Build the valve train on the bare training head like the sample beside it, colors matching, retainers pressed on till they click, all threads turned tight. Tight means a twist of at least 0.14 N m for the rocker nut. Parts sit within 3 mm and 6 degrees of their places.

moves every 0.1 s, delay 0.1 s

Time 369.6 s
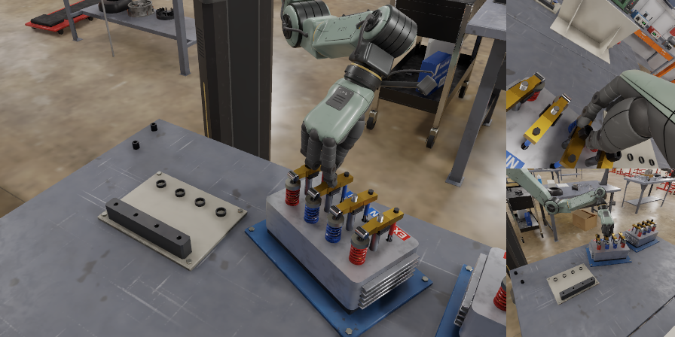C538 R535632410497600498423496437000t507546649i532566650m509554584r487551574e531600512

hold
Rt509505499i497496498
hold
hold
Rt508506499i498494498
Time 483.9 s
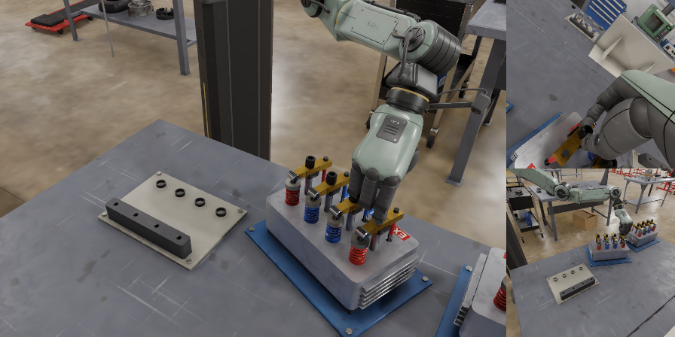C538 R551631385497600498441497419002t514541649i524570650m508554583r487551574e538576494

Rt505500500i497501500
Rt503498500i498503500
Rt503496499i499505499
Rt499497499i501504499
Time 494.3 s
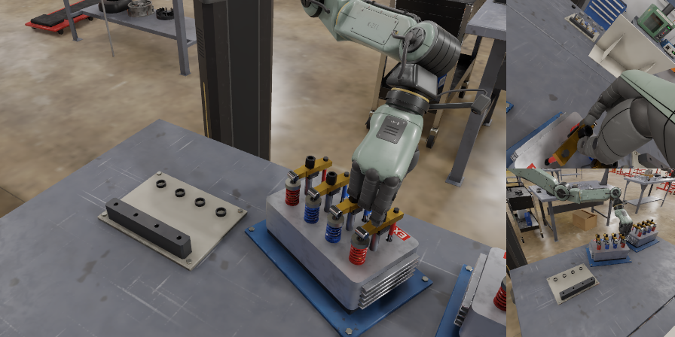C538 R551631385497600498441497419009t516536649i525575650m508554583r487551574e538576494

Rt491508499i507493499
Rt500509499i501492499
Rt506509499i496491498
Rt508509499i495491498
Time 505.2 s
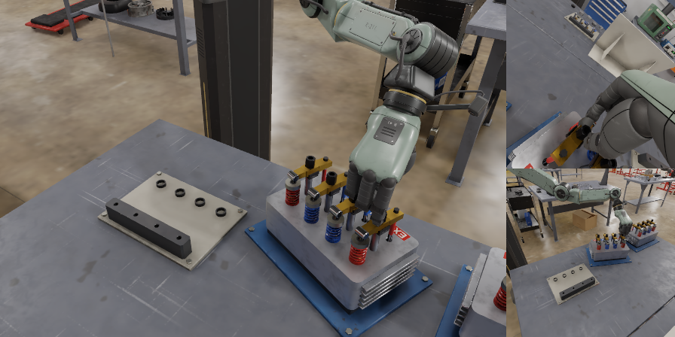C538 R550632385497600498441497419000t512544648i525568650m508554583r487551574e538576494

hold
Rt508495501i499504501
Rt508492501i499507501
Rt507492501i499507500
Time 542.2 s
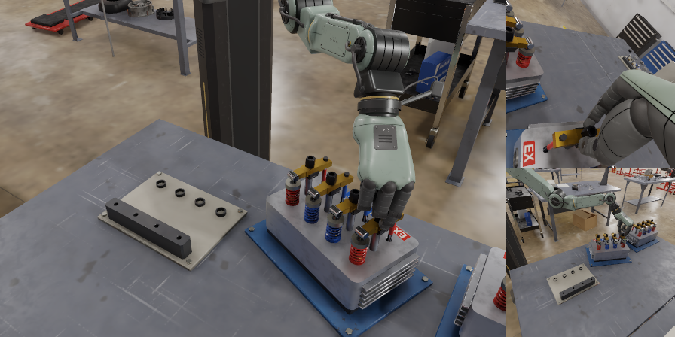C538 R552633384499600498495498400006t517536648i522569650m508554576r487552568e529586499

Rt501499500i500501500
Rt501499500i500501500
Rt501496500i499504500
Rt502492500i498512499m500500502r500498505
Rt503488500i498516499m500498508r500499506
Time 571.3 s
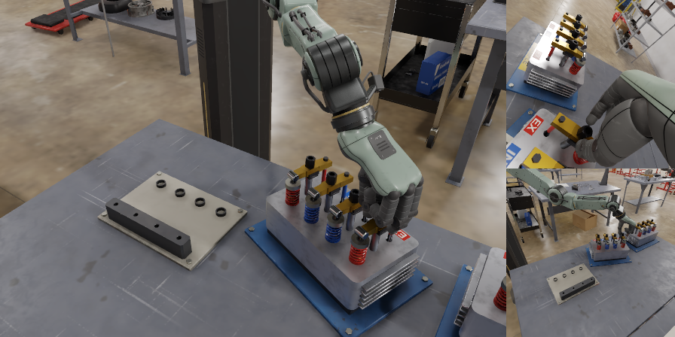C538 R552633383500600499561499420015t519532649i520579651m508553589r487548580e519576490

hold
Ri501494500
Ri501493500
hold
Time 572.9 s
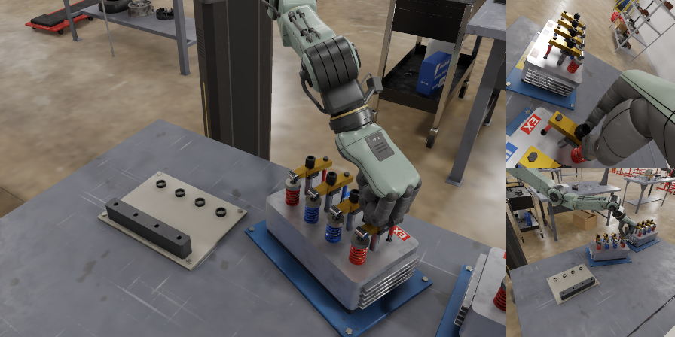C538 R551634382500600498560498420000t515542646i523562649m508553580r487549572e519576490

Rm500501497r500501497
hold
R502503501t510543477i510454470r500502499
R502503501500500500500t511543477i511452470
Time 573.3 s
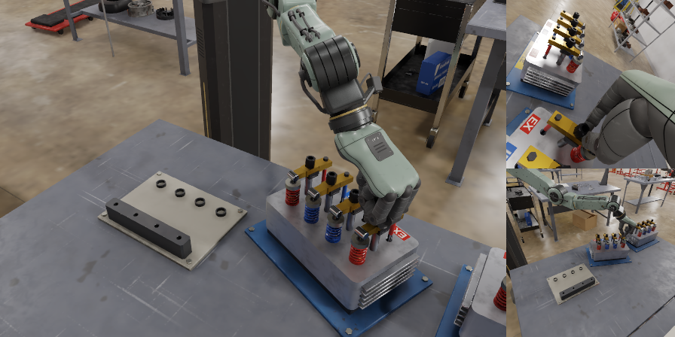C538 R550633382500600498560498420000t515544646i523562649m508554576r487550568e519576489

R502503501
hold
R502503501501499500500
hold
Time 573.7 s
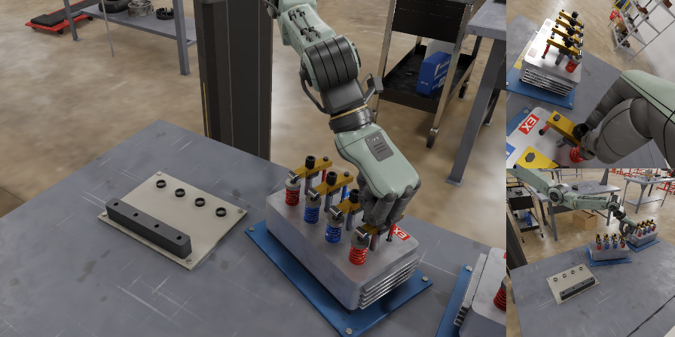C538 R550633381500600498559498419000t516543647i523560650m508554576r487552568e519575489

hold
hold
hold
Rt508542478i510457470
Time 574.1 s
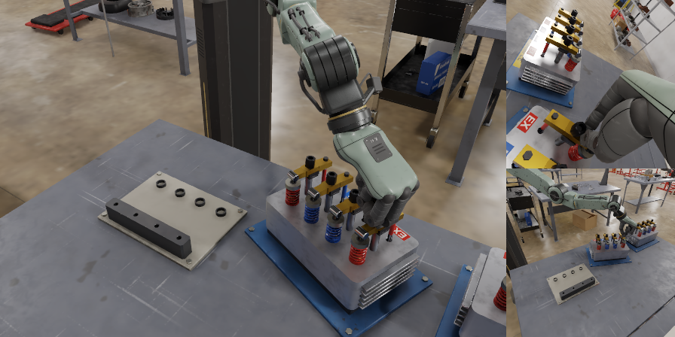C538 R549633381500600499559499419000t518546646i523557649m508554576r487552568e518574488

Rt507538481i509459473
R502500500500500500500t507536483i509462476r500499500
Rt505523490i505476487m500499504r500498503
Rt503501499i499505499m500498509r500499506
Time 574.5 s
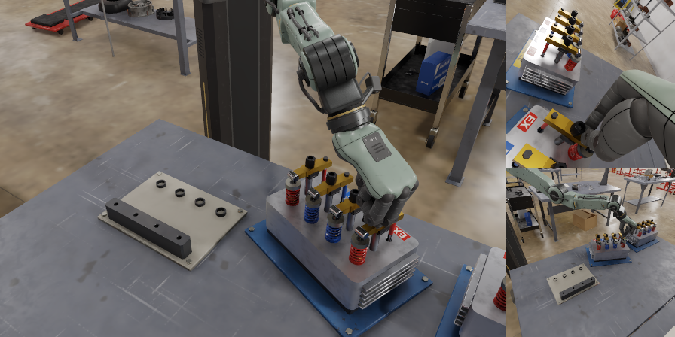C538 R549633381500600499559499419000t517547646i523557649m508554576r487552568e518574488

Rt503486502i497522501m500499508r500497510
Rt503485502i497522501m500500507r500497508
R500501501t502485503m500500503r500499506
Rt501491502m500500503r500500503
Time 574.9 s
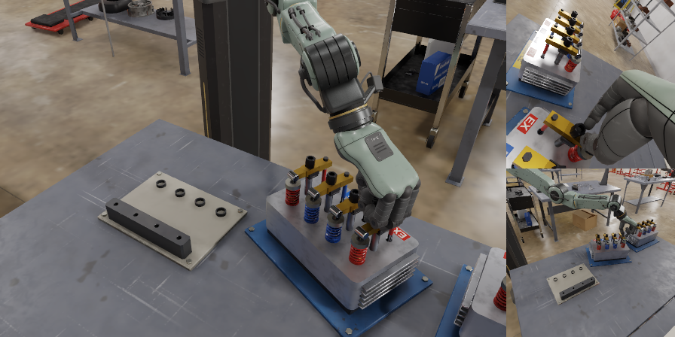C538 R550633381500600499559499419005t518538647i521574649m508552585r487548577e519574488

Rt500498501m499500503
hold
hold
R500500500m500500501
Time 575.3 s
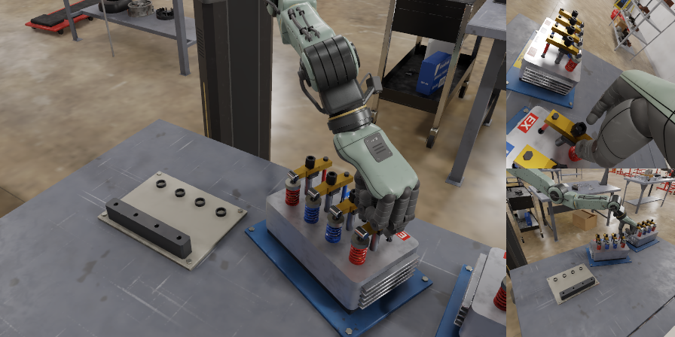C538 R549633381500600499559499419016t519531649i520580650m508552589r487548580e518574489

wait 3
R501500501
hold
R501500500
hold
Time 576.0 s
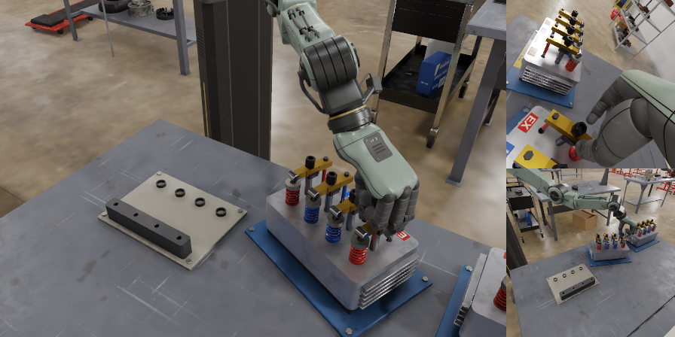C538 R550633381500600499559499419016t519532649i520581650m508552590r487548580e518574489

hold
hold
hold
R501500501500501500500
R503498506500505500500
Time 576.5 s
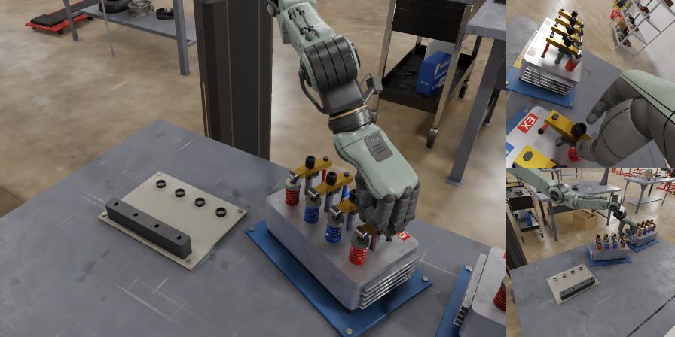C538 R550633381500600499559499419016t519532649i520581650m508552590r487548580e518574488

R505496510500509500500
R505496509500511500500
R503497505500511500500
R501499502
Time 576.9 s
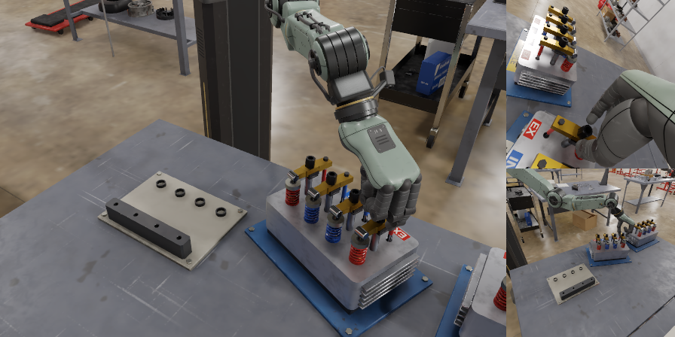C538 R552632384500600499547499412016t519532649i520581650m508552590r487548580e520582493

R500500501500502500500
R500500500
hold
Rt500503500i500499500
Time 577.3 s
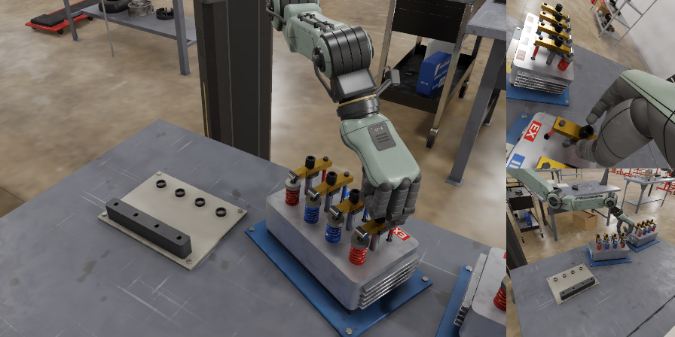C538 R552632385500600499544499410016t519532649i520581650m508552590r487548580e521584495

Rt500506500i500496500
Rt500506500
Rt500506500i500495500
Rt500505500i501495500
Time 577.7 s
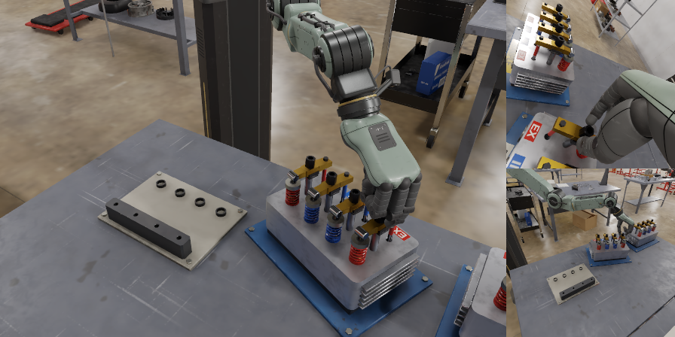C538 R552632385500600499544499410009t520537649i520577650m508552590r487548580e521584495

Rt500505500i501495500
Rt500500499i501495500
Rt500503499i500499500
Rt501510497i501493498m500500498r500500498
Rt501517495i502486495m500499496r500500496
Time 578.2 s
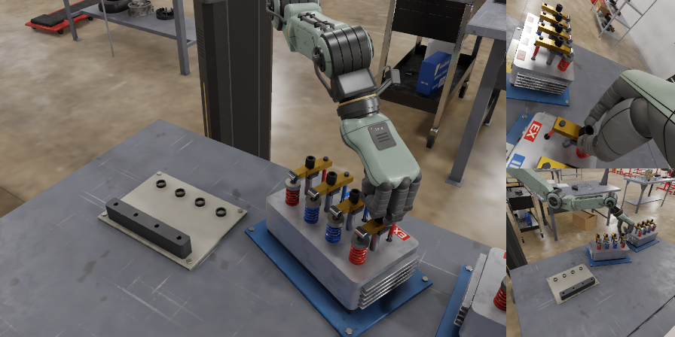C538 R552632385500600499544499410005t520539649i521573650m508552590r487548580e521584495

R500500500500501500500t502521493i503482493
R500499500500507500500m500500496r500500496
R500499500500514501500m500500496r500500497
R501499500500518501500m500500496r500500497
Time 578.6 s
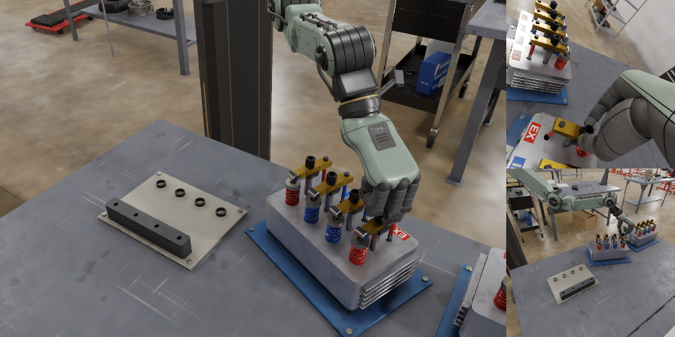C538 R552632385500600499537499407002t520541648i522572650m508552585r487548575e522584496

R500499500500518500500m500500496r500500497
R500499500500518500500
R500499499500518500500t505519494m500500496r500501497
R500499500499518501500
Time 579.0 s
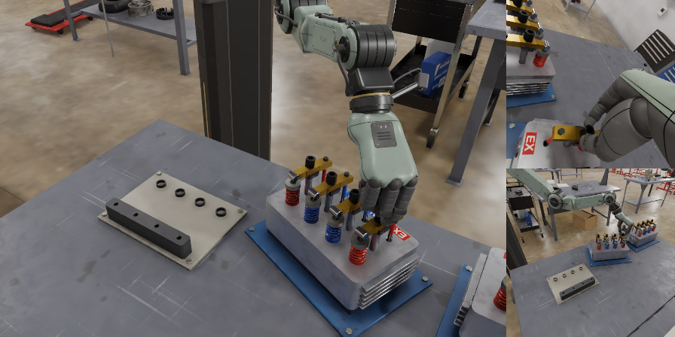C538 R552632385500600500509500400001t516541648i522571649m508552581r487548572e526586498

R499499500499518501500t508519494i502485495m500500497r500501497
R499499500500518501500m500501498r500501498
R499499500500518500500
R499499500500518500500t510520494m500502499r500502499
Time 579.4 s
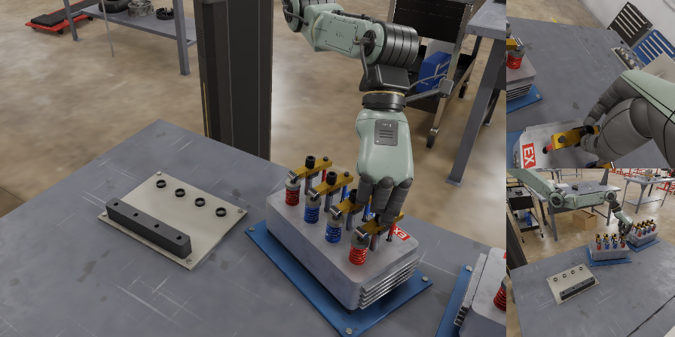C538 R552632385499600499482499402001t515541648i523570649m508553577r487550569e530586498

R499499500500518501500
R500499500500518501500
R500499501500517500500t512520494m500500499
R500499501500511500500
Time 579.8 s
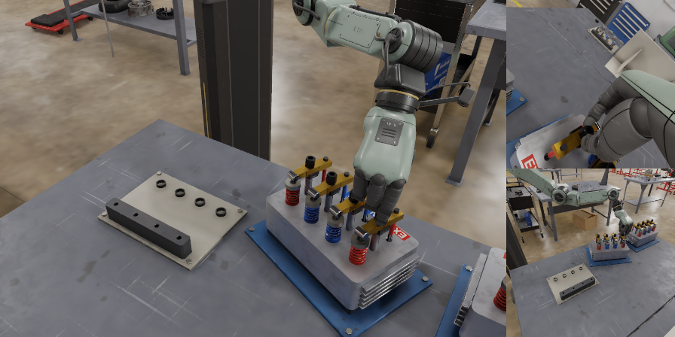C538 R552632385499600499456499410002t514542648i523570649m508554576r487552568e535581496

Rt514520494
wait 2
Rt508510498i500492498
Rt500499500i500499500
Ri500501500
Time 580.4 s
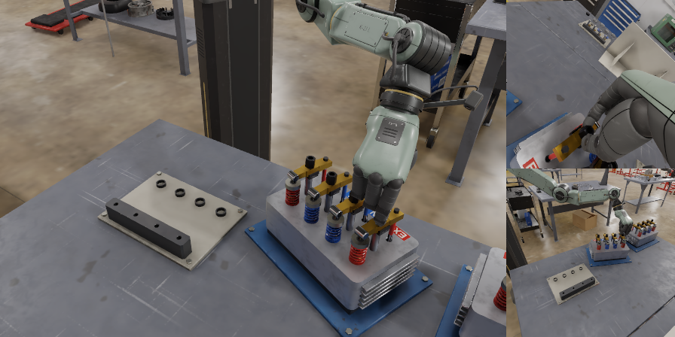C538 R552632385499600499451499413002t514541648i523571650m508554575r487552568e536579495

hold
Rt501500500i500501500
Rt501499500
Rt501495500i499504500m500500501r500500501
Rt504491500i498508500m500499506r500498505
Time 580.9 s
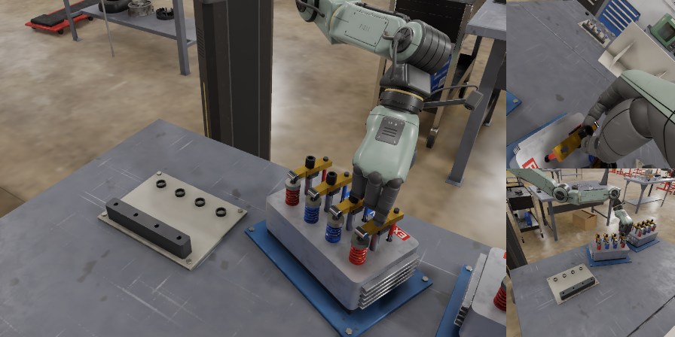C538 R552632385499600499451499413005t513539648i523574650m508554575r487552568e536579495

Rt504493500i497509499m500498509r500499506
Rt504497500i498504500m500499510r500499506
Ri499500500m500499505r500499506
Rt502501500i500498500m500499504r500498505
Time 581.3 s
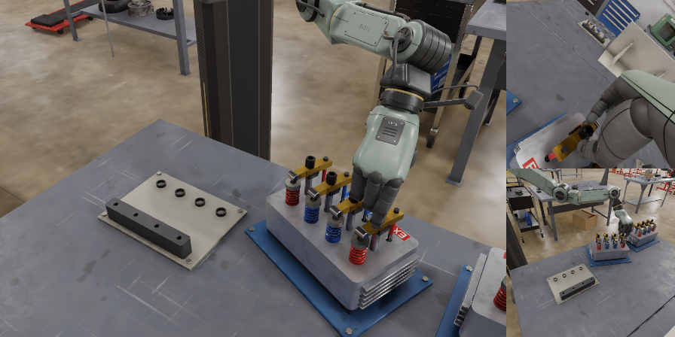C538 R552632385499600499450499413016t517532648i520582650m508552584r487550574e536579495

Ri500498500m500500503r500499504
hold
Rm500501502r500500501
hold
hold
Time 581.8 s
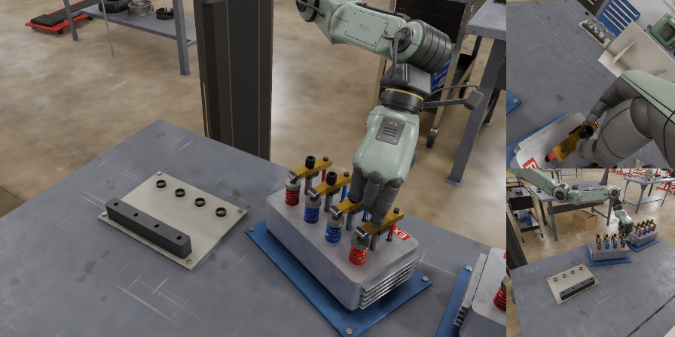C538 R552632385499600499450499413014t519533648i521580650m508552589r487549579e536579495

R500492500t500495500i499504500
R500481500t500492500i499508500
R500469500t500492500
R500462500
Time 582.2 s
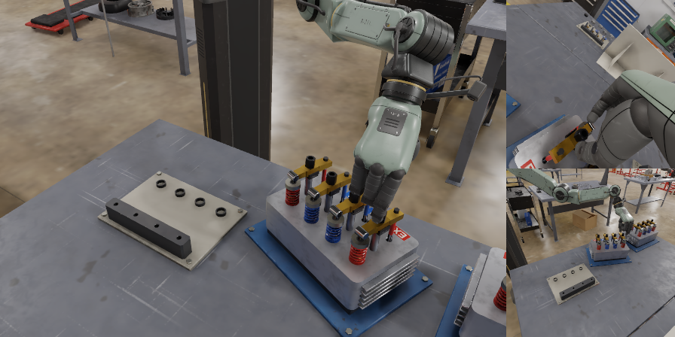C538 R552626385499600499450499413022t519527648i520585650m508552589r487549579e536578495

R500458500
R500460500
R500468500
R500478500
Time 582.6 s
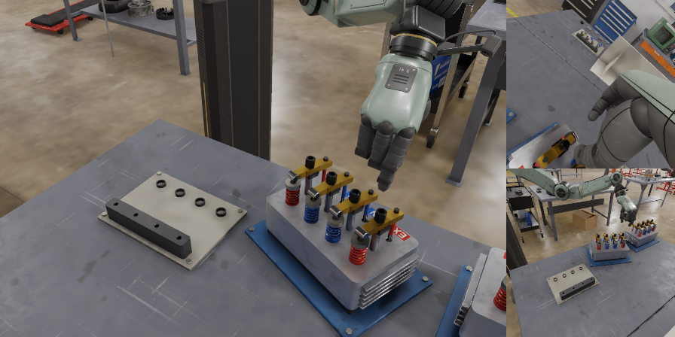C538 R552608385499600499450498413027t519524648i520588650m508552589r487549579e537574493

R500489500
hold
hold
hold
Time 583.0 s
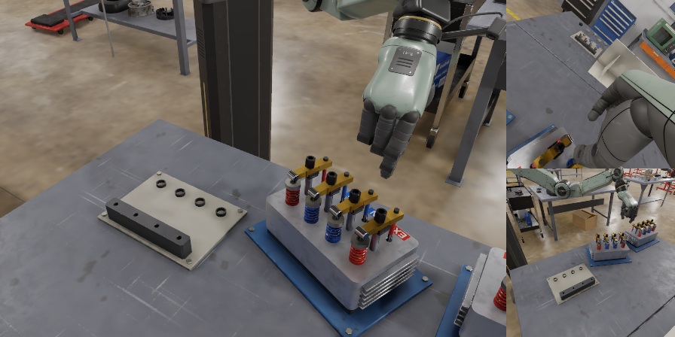C538 R552604385499600499450499413027t519524648i520588650m508552589r487549579e537572492

hold
hold
hold
hold
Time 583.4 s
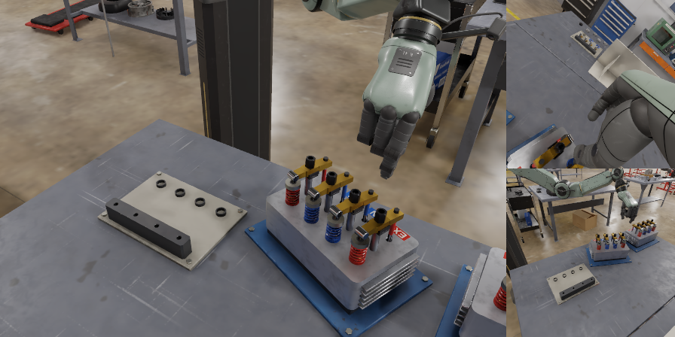C538 R552604385499600499450499413027t519524648i520588650m508552589r487549579e538572492

hold
hold
hold
hold
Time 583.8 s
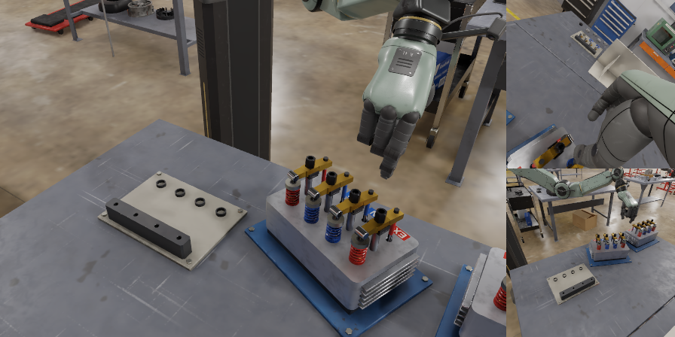C538 R552604385499600499450499413027t519524648i520588650m508552589r487549579e538572492

done
